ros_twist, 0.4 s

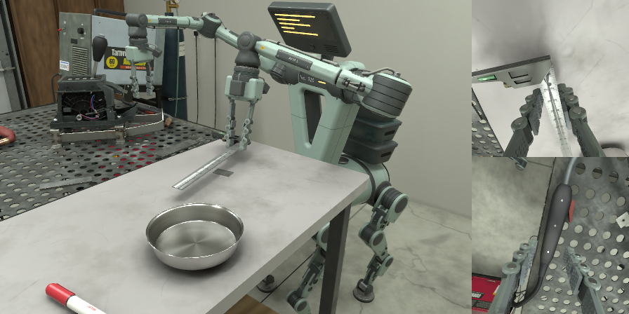R 612 -355 75, 0 0 -100, 95 32 0, 45. L 561 211 55, 22 11 -97, -49 87 -1, 25. Camera 1043 986 400, -48 -78 -39, -85 52 1

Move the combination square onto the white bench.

right_twist: {linear: {x: 0.000, y: 0.000, z: 0.000}, angular: {x: 0.00, y: 0.00, z: 0.00}}
right_gripper: {position: 0.045}
left_twist: {linear: {x: -0.118, y: 0.146, z: -0.034}, angular: {x: 0.01, y: 0.00, z: 0.31}}
left_gripper: {position: 0.000}
